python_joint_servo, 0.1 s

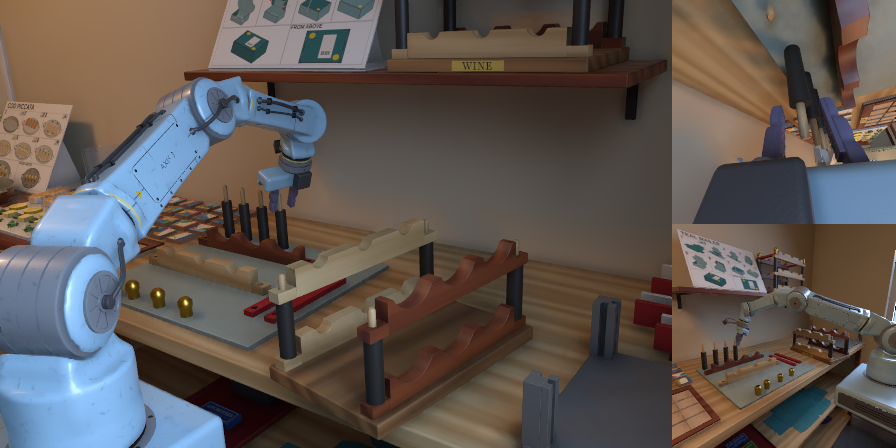R joints -26 65 -23 45 23 77 84, 747 285 114, 11 36 -93, -97 26 -1, 35. Torso joints 585. Camera -258 -655 492, 74 60 -30, 61 -79 -6
arm.servo_j([-0.449, 1.142, -0.409, 0.783, 0.397, 1.337, 1.467])
arm.gripper.move(0.035)
torso.move(0.585)

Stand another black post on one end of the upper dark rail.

arm.servo_j([-0.453, 1.158, -0.404, 0.785, 0.408, 1.313, 1.472])
